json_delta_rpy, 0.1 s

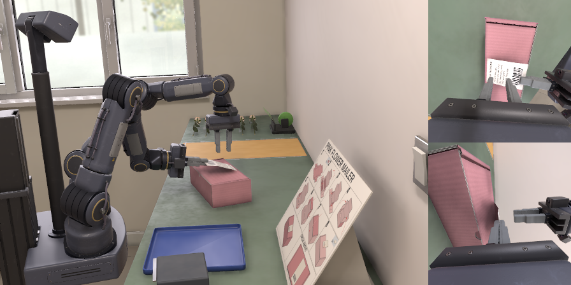R 470 -2 116, 98 -1 -17, 17 0 98, 0. L 540 -6 158, -4 -1 -100, -100 -3 4, 28. Base. Camera 92 -1599 602, 25 94 -25, 96 -27 -5

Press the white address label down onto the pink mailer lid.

{"right": {"position": {"x": -1.8, "y": 0.3, "z": -5.9}, "grip": 0.01}, "left": {"position": {"x": 0.6, "y": 0.2, "z": -11.8}, "rotation": {"roll": 0.0, "pitch": 0.7, "yaw": 0.1}}}
